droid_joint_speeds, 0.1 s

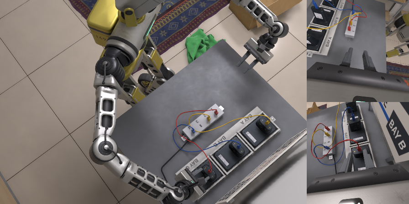R joints 100 71 -121 69 -29 60 -88, 505 -409 142, 34 64 -69, 88 -47 0, 31. L joints 75 27 -70 63 -63 91 -83, 498 74 177, -34 -63 -70, -88 48 0, 31. Torso joints 432. Base. Camera 448 -601 1446, -18 29 -94, 91 40 -5

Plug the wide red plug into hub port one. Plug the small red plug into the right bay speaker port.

[0.53, 0.62, 0.07, 0.50, -0.61, 0.40, 0.47, 0.72, 0.00, 0.00, 0.00, -0.01, 0.00, 0.00, -0.01, 0.72, 0.000, 0.000, 0.000, 0.00]
